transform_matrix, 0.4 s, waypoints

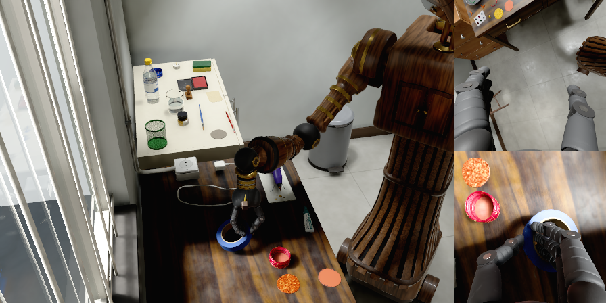R 734 -322 814, 32 21 -92, 56 -83 0, 10, tips 0 -17 143, 23 10 144, 0 11 148, -23 13 146. L 420 378 1141, 36 -18 -91, -90 -34 -28, 126, tips 0 76 145, 23 -74 147, 0 -74 147, -23 -74 147. Camera 1631 259 1953, -64 -46 -61, -57 82 -2
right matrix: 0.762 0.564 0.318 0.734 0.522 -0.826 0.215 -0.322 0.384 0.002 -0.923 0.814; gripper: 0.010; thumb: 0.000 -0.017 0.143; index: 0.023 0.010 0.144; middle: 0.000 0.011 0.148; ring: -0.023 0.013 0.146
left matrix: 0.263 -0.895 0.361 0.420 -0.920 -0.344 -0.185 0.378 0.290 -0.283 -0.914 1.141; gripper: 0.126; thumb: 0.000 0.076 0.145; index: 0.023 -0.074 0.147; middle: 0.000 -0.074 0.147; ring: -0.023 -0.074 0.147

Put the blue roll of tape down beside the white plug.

right matrix: 0.827 0.416 0.377 0.686 0.382 -0.909 0.166 -0.394 0.412 0.007 -0.911 0.826; gripper: 0.000; thumb: 0.000 0.002 0.135; index: 0.023 0.004 0.143; middle: 0.000 -0.011 0.138; ring: -0.023 0.002 0.141
left matrix: 0.263 -0.895 0.361 0.421 -0.921 -0.345 -0.184 0.378 0.289 -0.284 -0.914 1.141
